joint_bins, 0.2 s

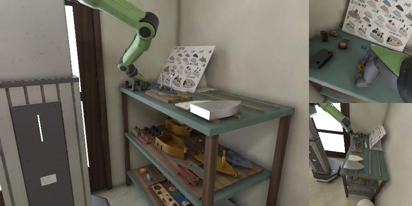R joints -41 57 102 -63 137, 262 -546 797, 29 -7 -96, -4 -100 6, 20, tips 17 23 106, 17 72 108, 6 43 74, -10 40 66. Torso joints 761. Base. Camera -866 -34 1050, 85 -46 -26, -48 -88 -1

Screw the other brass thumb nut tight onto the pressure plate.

128 128 128 128 128 35 128 130 128 129 126 128 128 128 128 128 128 128 128 128 128 128
